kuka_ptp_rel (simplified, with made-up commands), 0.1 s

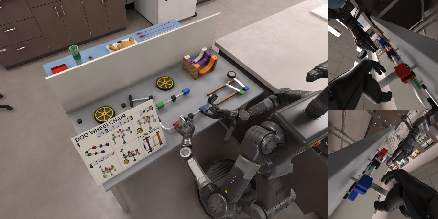R joints 43 17 -96 100 -56 -44 15, 418 129 103, 99 15 -4, -15 99 2, 59, tips 16 10 125, 24 83 125, 6 84 125, -10 39 64, -22 39 59. L joints -33 40 12 109 -30 29 -22, 389 350 110, 99 10 -1, -10 99 0, 59, tips 15 -10 124, 24 -83 125, 6 -84 125, -10 -39 65, -21 -39 59. Torso joints 389. Base. Camera -160 791 1179, 51 -30 -81, -46 -89 3

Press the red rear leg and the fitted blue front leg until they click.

R: PTP_REL {A1 -0.76, A2 0.43, A3 -0.10, A4 1.62, A5 0.08, A6 -0.83, A7 -0.81}
L: PTP_REL {A1 -1.52, A2 -0.44, A3 0.91, A4 0.98, A5 0.05, A6 0.23, A7 -0.27}
L: GRIP(58.9)
